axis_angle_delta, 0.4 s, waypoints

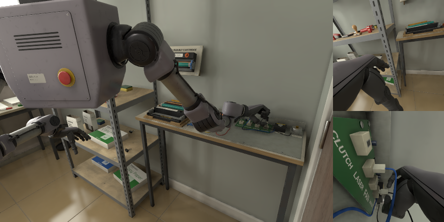R 464 -724 43, -31 -78 -54, 82 -50 26, 9, tips 16 29 109, 22 64 109, 5 44 74, -11 40 66, -27 38 59. L 223 217 13, 9 -37 -92, -100 -7 -7, 96, tips 15 12 123, 26 -105 124, 5 -106 125, -16 -106 122, -40 -102 103. Base. Camera -498 -387 503, 91 19 -38, 18 -98 -7

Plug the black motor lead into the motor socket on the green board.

right position: -1.0 0.5 0.7; rotation: 0.82 0.56 -0.08 4.1; gripper: 1.0; thumb: 0.0 0.0 0.0; index: 0.0 0.0 0.0; middle: 0.0 0.0 0.0; ring: 0.0 -0.1 0.0; little: 0.0 0.0 0.0
left position: 0.0 0.0 0.0
